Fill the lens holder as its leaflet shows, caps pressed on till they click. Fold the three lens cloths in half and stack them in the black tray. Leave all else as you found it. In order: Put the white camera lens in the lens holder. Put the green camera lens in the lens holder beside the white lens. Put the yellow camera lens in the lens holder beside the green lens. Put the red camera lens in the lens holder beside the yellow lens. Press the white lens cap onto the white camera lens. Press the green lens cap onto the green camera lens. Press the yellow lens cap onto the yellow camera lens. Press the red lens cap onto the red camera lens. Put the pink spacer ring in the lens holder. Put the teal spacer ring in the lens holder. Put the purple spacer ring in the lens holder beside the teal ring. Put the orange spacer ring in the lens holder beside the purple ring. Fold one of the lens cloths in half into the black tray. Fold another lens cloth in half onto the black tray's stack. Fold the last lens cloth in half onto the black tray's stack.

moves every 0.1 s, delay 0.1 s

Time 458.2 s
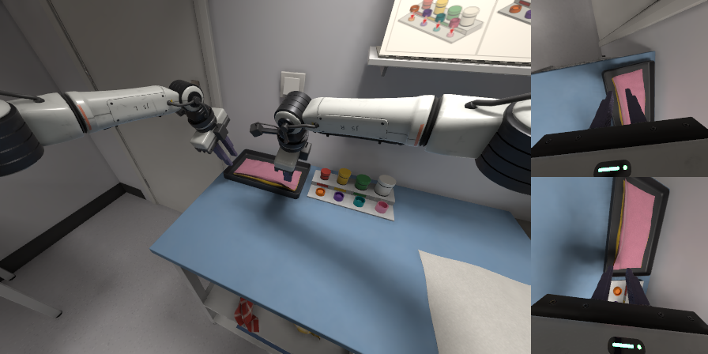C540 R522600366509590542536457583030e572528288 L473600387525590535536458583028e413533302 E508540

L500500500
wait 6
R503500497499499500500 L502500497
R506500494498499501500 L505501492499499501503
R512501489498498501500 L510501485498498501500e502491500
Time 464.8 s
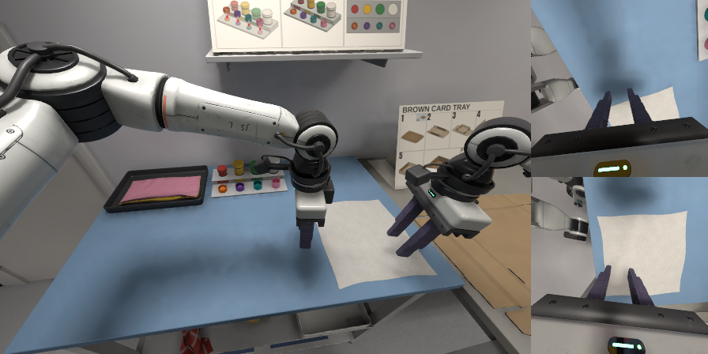C540 R580605308491600501508500600040e630532248 L526605313509600499508500600038e449522305 E508540

R522508522500493500500 L522508510500493500500
R527510527500492500500 L527510512500492500500
R529511529500492500500 L529510513500492500500
R527509527501492500500 L527509512501492500500
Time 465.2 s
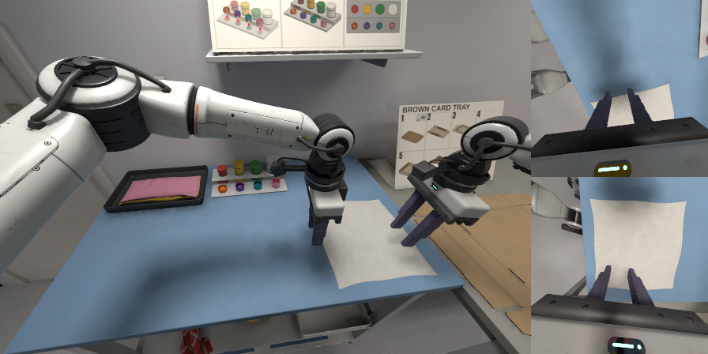C540 R589609318490600499498501600040e627534252 L536609317508600499498501600038e460526304 E508540

R522508523501493499500 L523508511501493499500
R516507517501495499500 L517507508501495499500
R511507512501497499500 L511507506501497500500
R507509507 L507509503
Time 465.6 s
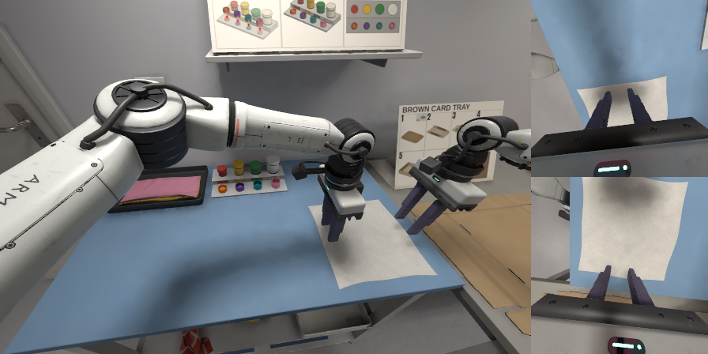C540 R598613327491600498489501599040e625536257 L545612321508600500489500599038e469531302 E508540

R503512503 L504512502
R501511501 L501511502500499499500
R500507501500499500500 L500508500
R500503501
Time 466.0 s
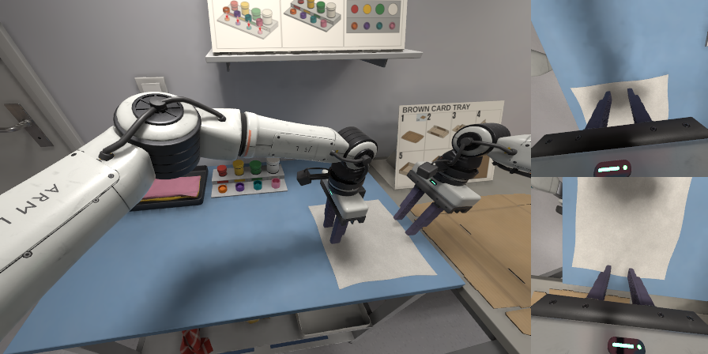C540 R599617328491600499488500599040e624538257 L547617322509600501488500599038e470533302 E508540

R500501500
hold
hold
hold
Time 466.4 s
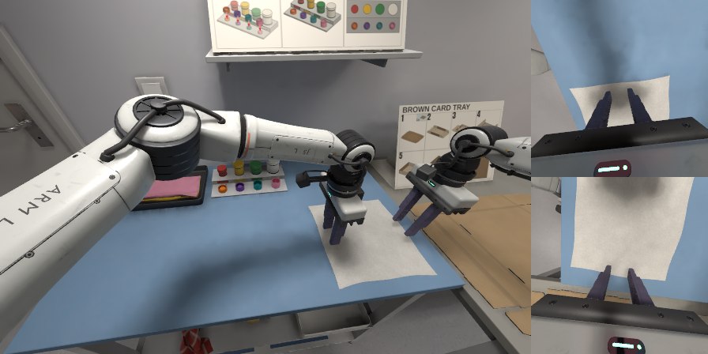C540 R599618328491600499488500599040e624538258 L547617322509600501488500599038e470533302 E508540

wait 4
R500502501 L500503500
R500505501 L500506501
R500508500 L500508501
R500508500 L500508500
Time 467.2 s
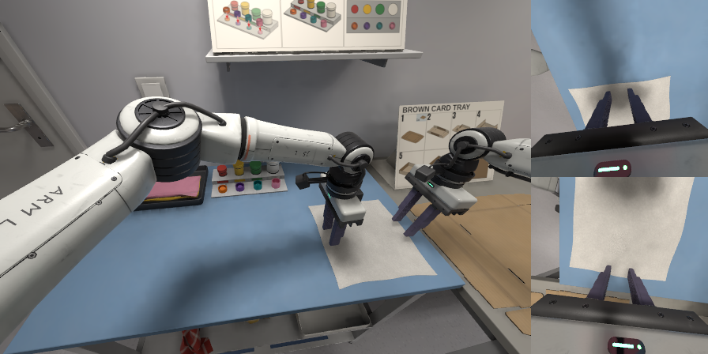C540 R599620329491600499488500599040e624539258 L547619322509600501488500599038e471535302 E508540

R500508500 L500508500
R499508500 L500508500
R500507500 L500507500
R500505500e500499499 L500505500
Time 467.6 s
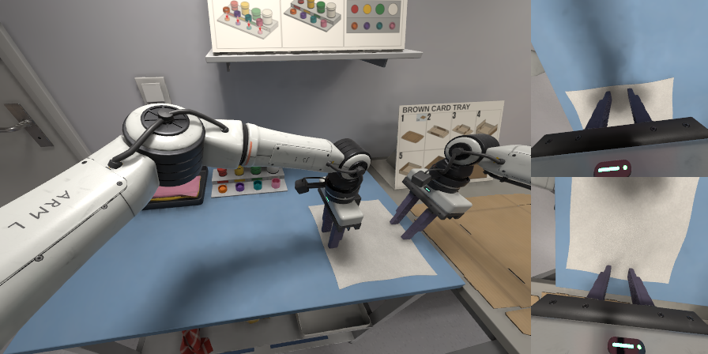C540 R599623329491600499488500599040e624540258 L547623322509600501488500599038e471536302 E508540

R500503500e500498499
Re500500499
hold
hold
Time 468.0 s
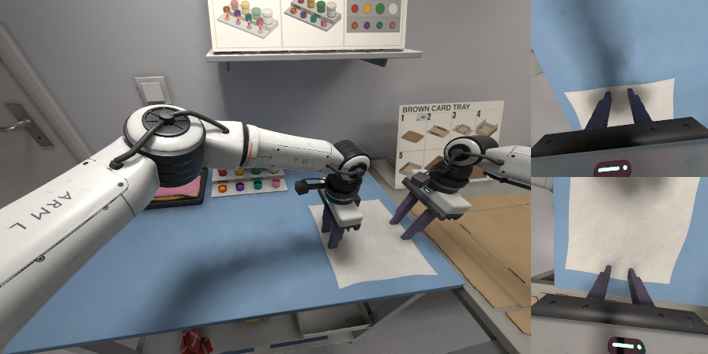C540 R599622329491600499488500599040e624539259 L547622322509600501488500599038e471536302 E508540

R500502499500500500490 L500502500500500500492
R500503499500500500490
R500503500500500500490
hold
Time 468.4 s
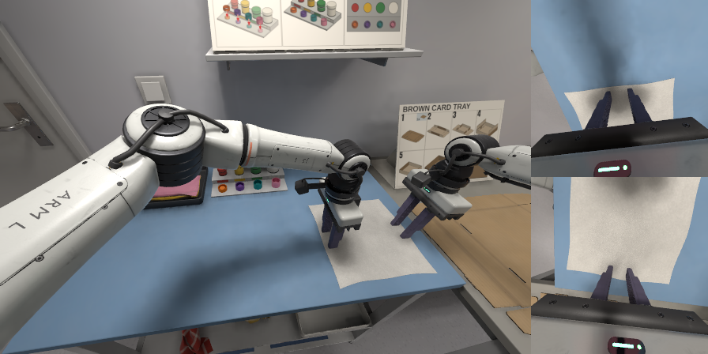C540 R599622329491600499488500599031e624539258 L547622322509600501488500599038e471536302 E508540

R500503500500500501503
hold
hold
R500503499499500500500
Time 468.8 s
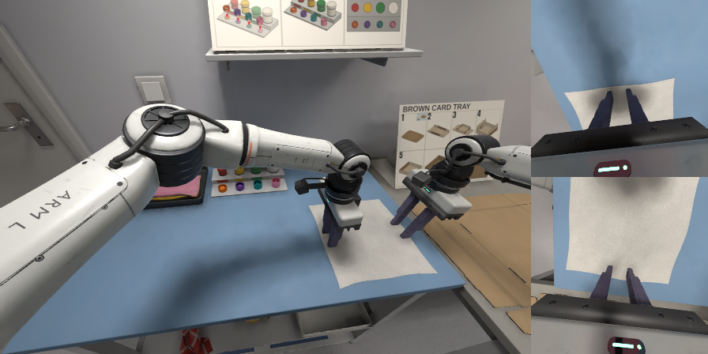C540 R599622329491600499488499599033e624539258 L547622322509600501488500599031e471536302 E508540

R500503499499500500490 L500502500500500500492
R500503499500500500490
R500503499500500500490
hold
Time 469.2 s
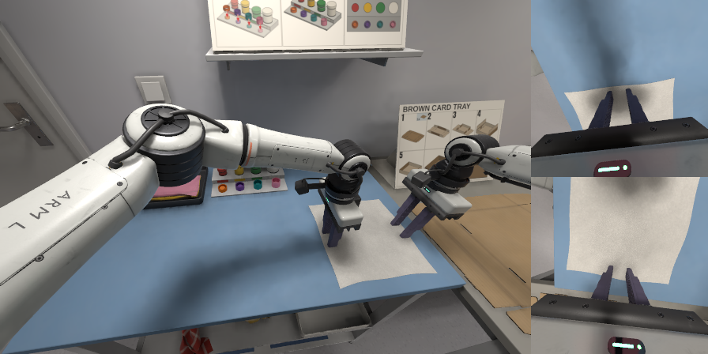C540 R599622329491600499488500599024e624539258 L547622322509600501488500599024e471536302 E508540

hold
hold
R500503500500500500493 L500502500500500500493
hold
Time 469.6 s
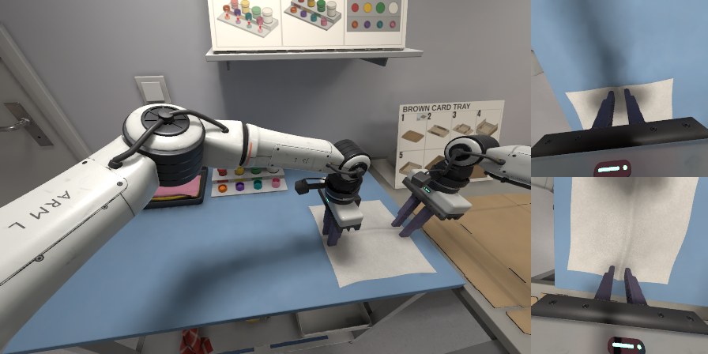C540 R599622329491600499488500599018e624539258 L547622322509600501488500599017e471536302 E508540

hold
hold
R501503500500500500492 L500502500500500500492
hold
hold
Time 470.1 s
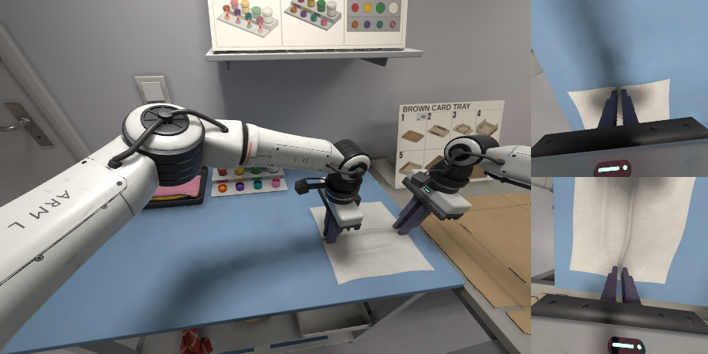C540 R599622329492600499488500599010e624539258 L547622322509600502488499599010e471536302 E508540

hold
R500503500499500501495 L500503500499501501495
R501503500499500500495 L500503500499501501495
R501503500500500500500
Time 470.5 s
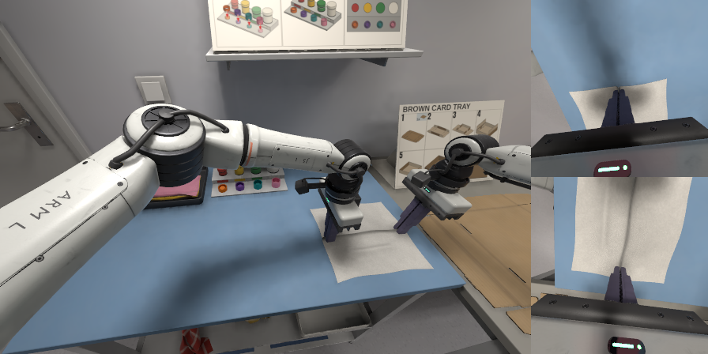C540 R599622329491600499488500599002e624540259 L547622322509600501488500599002e471536302 E508540

hold
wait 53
R501500500 L500500499
R501496500 L500496499500500500500
R500489500501500500500 L500488499
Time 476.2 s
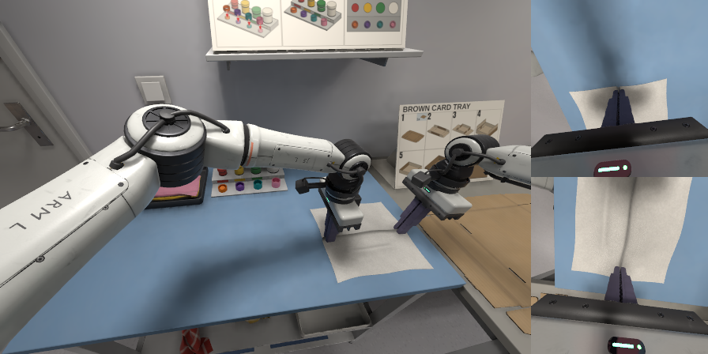C540 R599622328491600499488500599002e624539258 L547622322508600501488500599002e471536302 E508540

R500482500 L500481500501500500500
R500478500501500500500 L500478500
R500476500 L500477500501500500500
R500476499501500500500 L499476500501500500500e498481498
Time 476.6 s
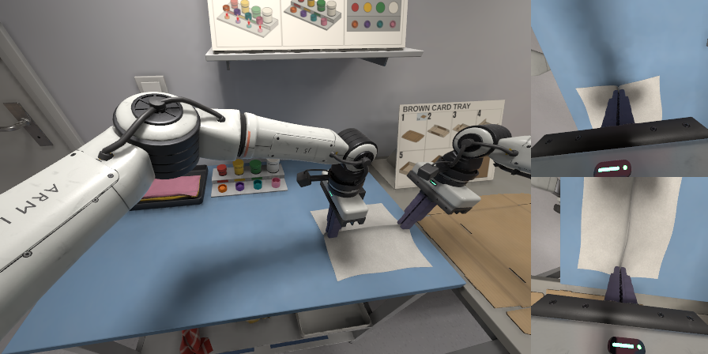C540 R599615329491600500488499599002e625537257 L547615322509600502488499599002e470532302 E508540

R500476499 L499476499501500501500e499482497
R500476500501500500500 L500476499502500501500
R500476500501501501500 L500477499
R498477498502501501500 L497476500501500500500
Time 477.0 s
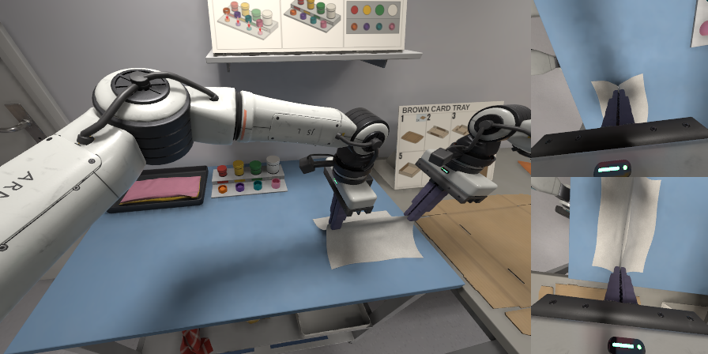C540 R599604328491600502488497599002e626533254 L547604322508600505489496599002e469524300 E508540

R495478496502501500500 L494478499502501500500
R492480494502502500500 L491480498503502500500
R489483492503503500500 L488483498503503501500
R485486490503504500500 L484486497503504501500
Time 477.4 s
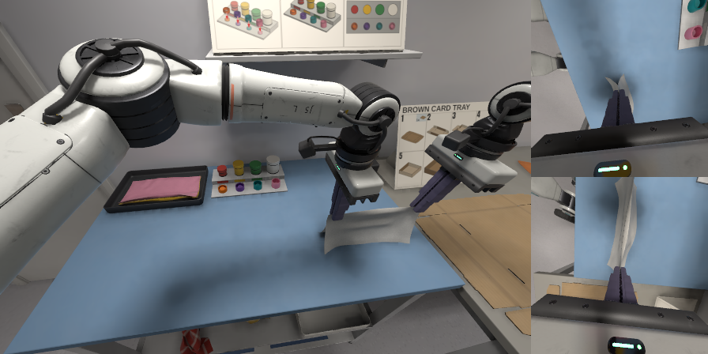C540 R597595326490599506491493599002e628530250 L544595321509599508490493599002e465518300 E508540

R481487488504505500500 L481488496503505501500
R477488485505506500500 L476489496504506500500
R474489483505507501500e505494487 L473489496505507500500
R473490482505507501500 L473489495505507501500
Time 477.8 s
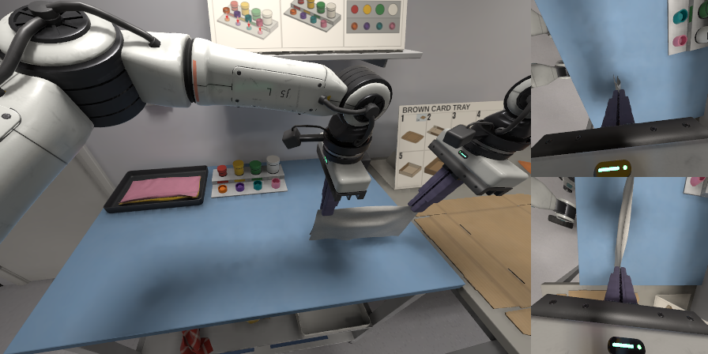C540 R589590321491599513497487599002e630529246 L536590320509599513497488599002e457513300 E508540

R474490483504506500500 L474490495505506501500
R477492485504505500500 L477492496504506500500
R480493488503505500500 L480493497503505500500
R484494490502504500500 L485495497502504500500
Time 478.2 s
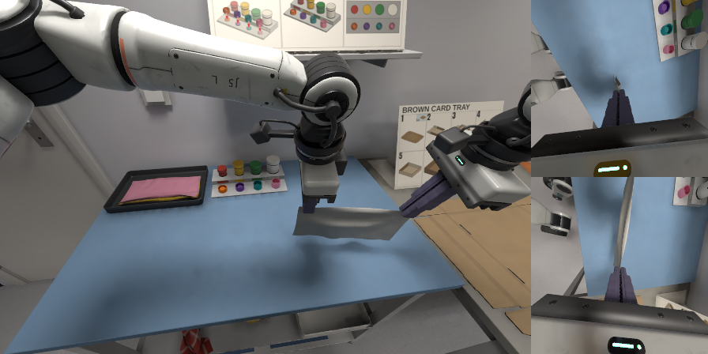C540 R577585313493597522508479597002e631526242 L524585318511597520508479597002e441508299 E508540

R488495492502503500500 L489496497502503501500
R492497495 L492497499502502501500
R496499497501501500500 L495498499
R498500498
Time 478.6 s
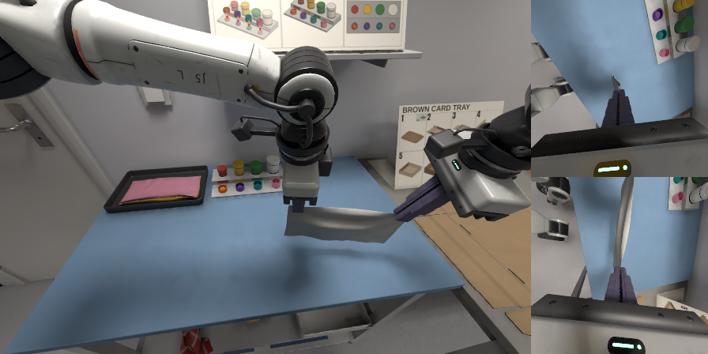C540 R572584311494597525512476596002e631525243 L519583317512597523512476596002e437506299 E508540

L499500500
hold
L500500500500500500500
hold
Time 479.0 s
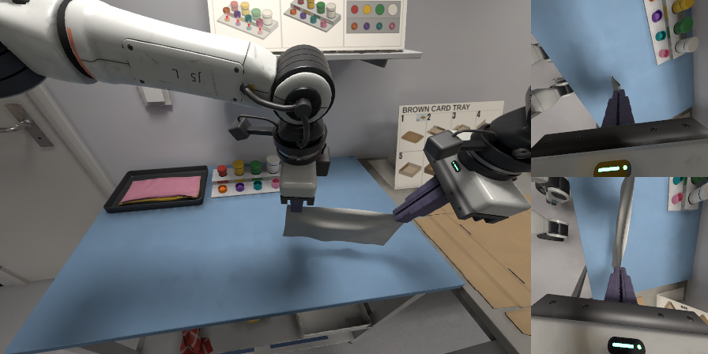C540 R572583310494597525512476596002e631525242 L519583317511597523512476596002e437506299 E508540

B500500502
B500500510
B500500523
R499500501 B500500537
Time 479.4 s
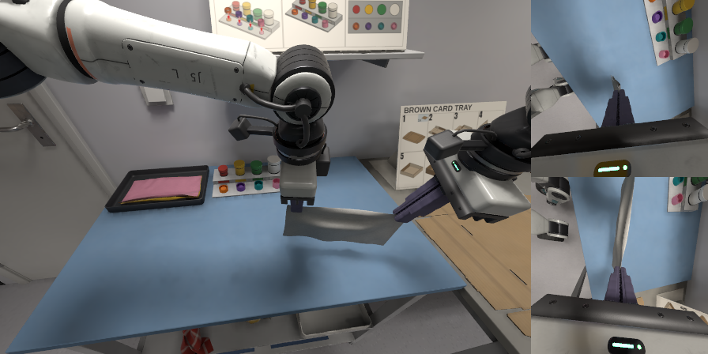C540 R572584310494597525512476596002e630525244 L519583317511597523512476596002e436506298 E508540

L498500501 B500500550
B500500560
R499500500 B500500567
B500500571
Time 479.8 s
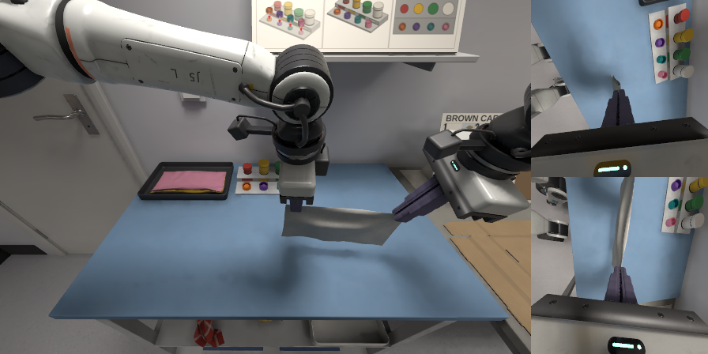C540 R572584310494597525512476596002e630525243 L519583317511597523512476596002e437506299 E508540

B500500572
B500500570
B500500564
B500500556
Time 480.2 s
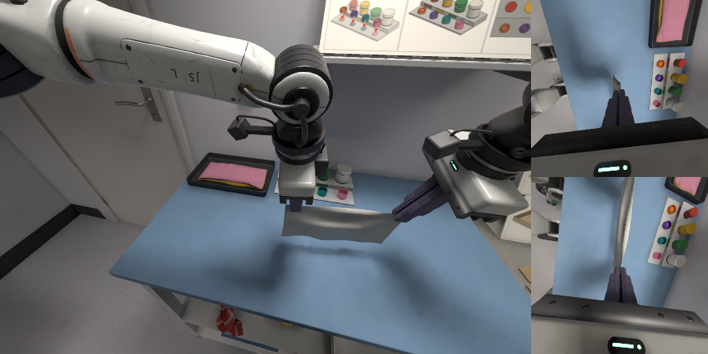C540 R571584310494597525512476596002e630525243 L519583317512597523512476596002e437506299 E508540

B500500545
B500500532
R501500500 B500500518
L501500499
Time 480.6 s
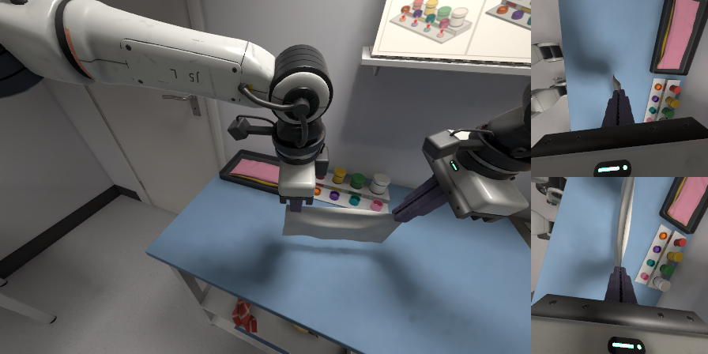C540 R572584310494597525512476596002e630525243 L519583317512597523512476596002e437506299 E508540

R502500499
hold
hold
hold
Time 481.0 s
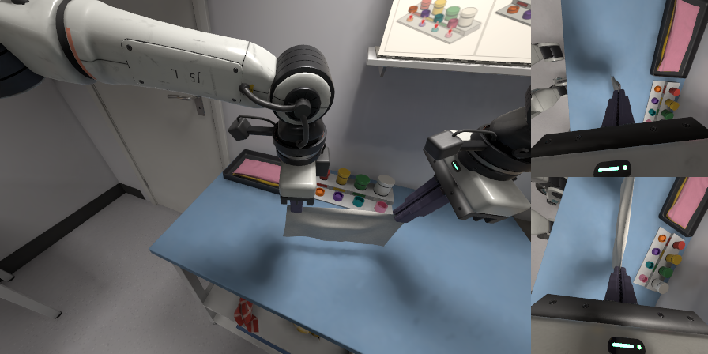C540 R572584310494597525512476596002e631525242 L519583317512597523512476596002e437506299 E508540

L500500500
hold
hold
hold
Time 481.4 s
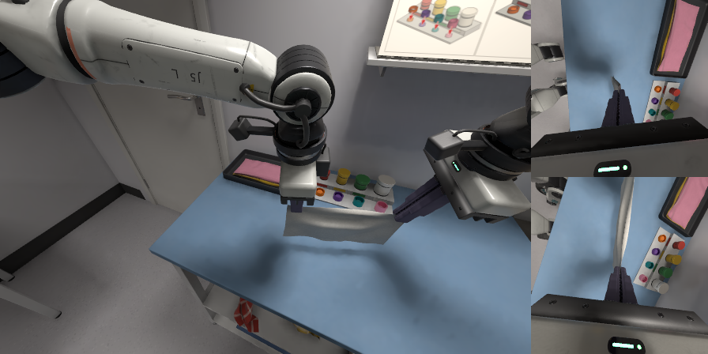C540 R572584310494597525512476596002e631525242 L519583317511597523512476596002e437506299 E508540

hold
hold
hold
hold
